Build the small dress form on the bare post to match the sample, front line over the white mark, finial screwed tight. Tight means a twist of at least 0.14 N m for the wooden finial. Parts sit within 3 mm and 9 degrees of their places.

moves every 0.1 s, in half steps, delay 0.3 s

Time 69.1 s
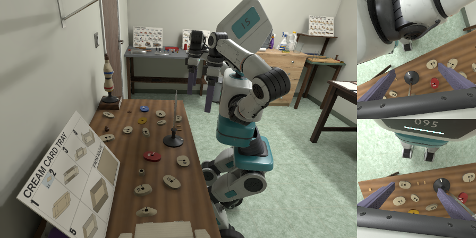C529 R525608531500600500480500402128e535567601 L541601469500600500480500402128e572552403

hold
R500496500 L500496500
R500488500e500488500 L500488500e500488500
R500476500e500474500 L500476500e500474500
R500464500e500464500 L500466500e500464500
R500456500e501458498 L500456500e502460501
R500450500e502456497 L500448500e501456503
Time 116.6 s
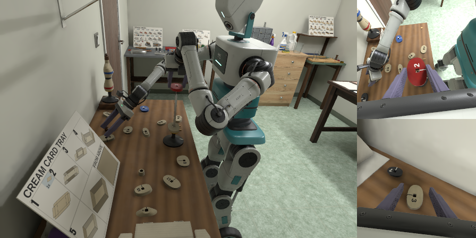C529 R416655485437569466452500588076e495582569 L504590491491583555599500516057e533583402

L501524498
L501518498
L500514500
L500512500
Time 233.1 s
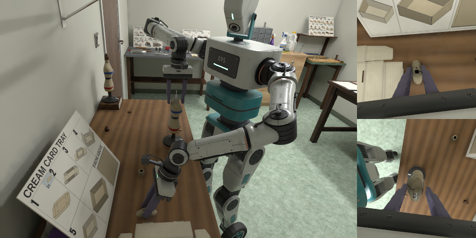C529 R504610491500600500402500482056e469537557 L483665379462592492481500598029e579576386

R449484558500516500500e503504581 L514420571501542498500e522460487
R438522566500516500500e501530584 L518430583501540498500
R434542565503514499500e501540584 L520436588501538498500
R435548564502512501489e507542579 L520438591503538499500
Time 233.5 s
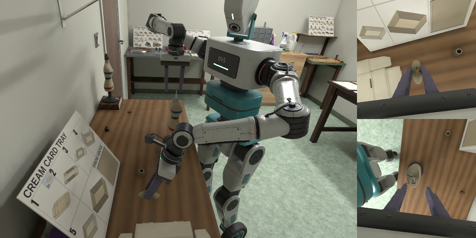C529 R499598498500600499401500489056e471532566 L485648387461592501504501600029e584569383

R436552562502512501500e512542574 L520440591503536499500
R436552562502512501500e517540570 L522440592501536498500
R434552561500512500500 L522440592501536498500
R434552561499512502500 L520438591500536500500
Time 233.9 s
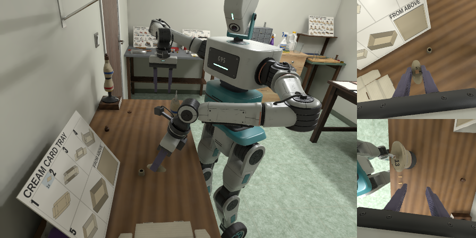C529 R485607513500600500400500500056e472540585 L490634406463592512532500595029e588562382

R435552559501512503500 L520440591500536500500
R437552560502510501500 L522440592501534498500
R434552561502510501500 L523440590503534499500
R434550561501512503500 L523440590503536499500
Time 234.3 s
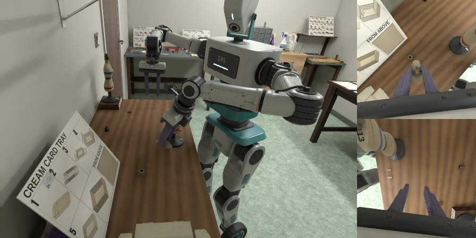C529 R471619527501600499400501509045e477550600 L495620426467592521556501583029e587558382

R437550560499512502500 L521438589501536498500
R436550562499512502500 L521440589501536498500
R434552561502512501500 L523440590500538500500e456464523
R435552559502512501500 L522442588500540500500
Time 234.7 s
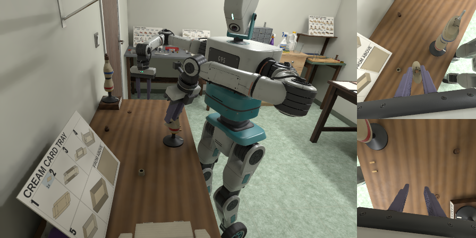C529 R459629539501600500401501516045e482556610 L500608443473592529574500568024e581553384

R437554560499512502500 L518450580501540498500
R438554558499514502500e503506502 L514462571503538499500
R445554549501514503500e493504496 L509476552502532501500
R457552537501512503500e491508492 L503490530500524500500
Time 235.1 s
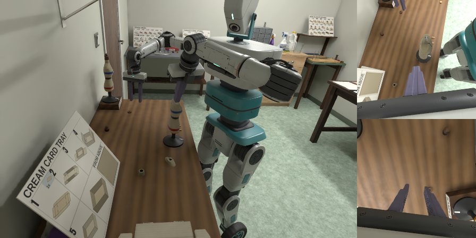C529 R445640552501600500403501525045e485559613 L505595463482592534590501544000e571545389

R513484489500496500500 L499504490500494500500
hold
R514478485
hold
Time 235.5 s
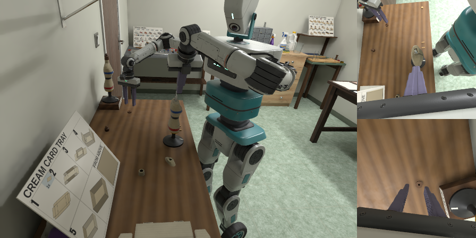C529 R434653564501600500406501535045e485561613 L507590474492592538598500521000e563543395

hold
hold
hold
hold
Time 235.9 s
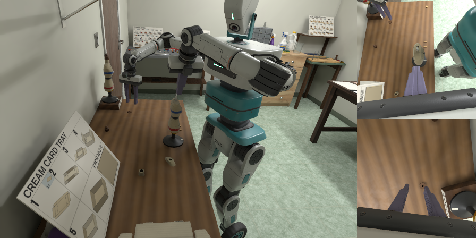C529 R437648560501600500405501531045e486560613 L507590472489592537596501527000e565543393

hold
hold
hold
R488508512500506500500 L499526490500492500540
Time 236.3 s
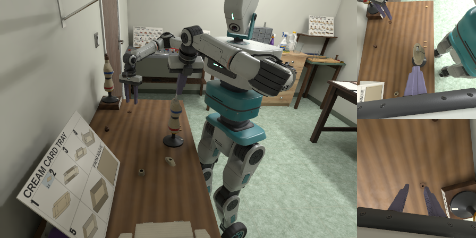C529 R437648560501600500405501531045e486560613 L507590472489592537596501527000e565543393

R475518522500510500500 L495556481500486500540
R472528523500510500500 L493580473500486500540
R477536519500508500500 L493594465500488500540e520540482
R487536513502506501500 L494600464500488500500e522542483
R495530504 L494602464500488500500e520546486
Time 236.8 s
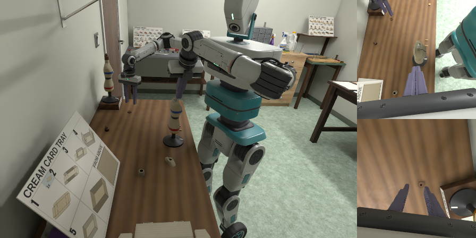C529 R434650563501600500406501535045e485561613 L506596470487592537595501532010e566546392

R499518502 L494604464500488500500e519550488
L492602463500488500500e519550491
L494602464500488500500e518544492
L494600464500486500500
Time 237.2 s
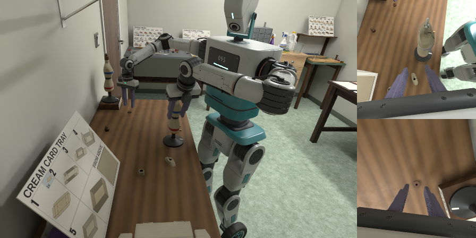C529 R431657565501600500408501539045e483562611 L505618462484592535591500541050e571556388

L492592470500486500500
L494584478500488500500
L496566486499492502500
L498548492499494502500
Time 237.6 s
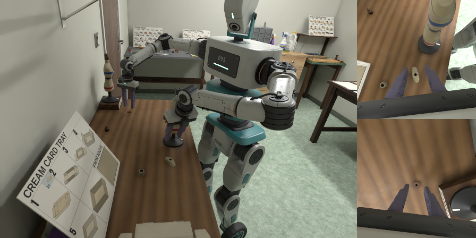C529 R431658565501600500408500539045e483562611 L503640454481592534587499549050e575566386

L499524497
hold
L500500500
hold
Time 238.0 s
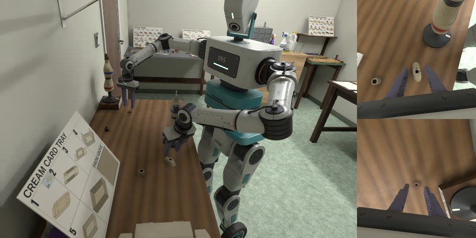C529 R431657565501600500408500539045e483562611 L502654451479592533584499555050e575573387

hold
L498510499
L497522501
L497530501
L497532501
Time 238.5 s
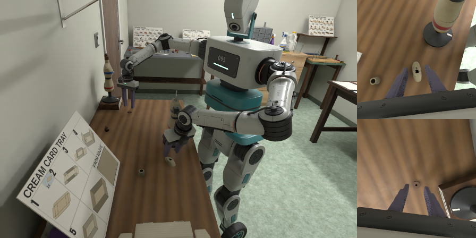C529 R431657565501600500408500539045e483562611 L502656451478592533583500555050e576574387

L498526499
L500520500
L500514500
L500508500
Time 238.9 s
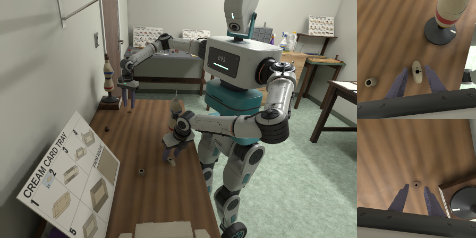C529 R431657565501600500408500539045e483562611 L501662451479592533583500555050e574577388

L500504500
hold
hold
L502500501500500500460
